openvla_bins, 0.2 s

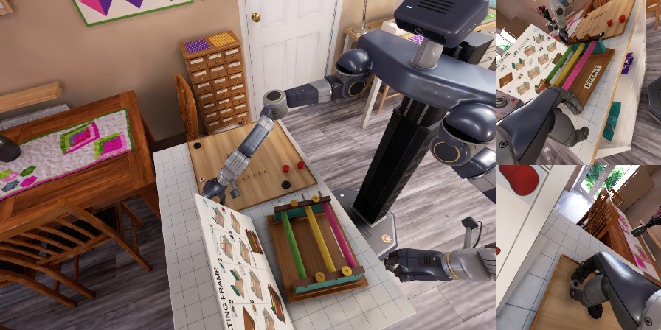R -123 156 981, 10 64 76, -98 20 -4, 13, tips 15 32 125, 24 60 127, 6 59 126, -10 40 66, -22 39 59. L 433 291 686, 10 64 76, 93 21 -30, 32, tips 15 -23 124, 24 -70 125, 6 -70 125, -10 -40 66, -21 -39 59. Base. Camera 1715, -10 -64 -76

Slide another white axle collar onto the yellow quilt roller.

128 128 128 128 128 128 0 128 129 126 128 126 127 128 128 127 128 128 127 128 128 128 128 128 128 128 128 128 85 128 128 128 128 128 128 128 128 128 128 128 128 128 128 128 128 128 128
